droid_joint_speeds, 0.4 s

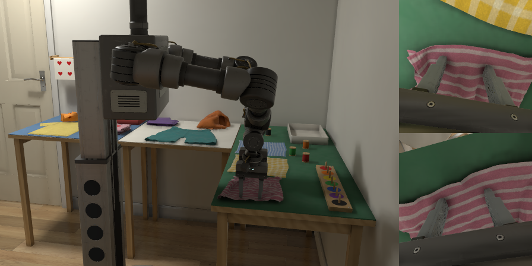R joints 83 7 -122 94 -58 -9 95, 457 -83 776, 0 0 -100, -99 15 0, 57. L joints 84 7 -122 89 -57 -5 74, 480 90 776, -1 0 -100, 99 -15 -1, 57. Torso joints 764. Base. Camera 315 -1356 1332, -3 97 -25, 100 4 1

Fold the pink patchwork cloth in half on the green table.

[-0.02, -0.01, -0.01, -0.03, 0.01, -0.02, -0.01, 0.48, -0.02, -0.01, -0.01, -0.03, 0.01, -0.01, -0.02, 0.48, 0.000, 0.000, 0.000, 0.000]
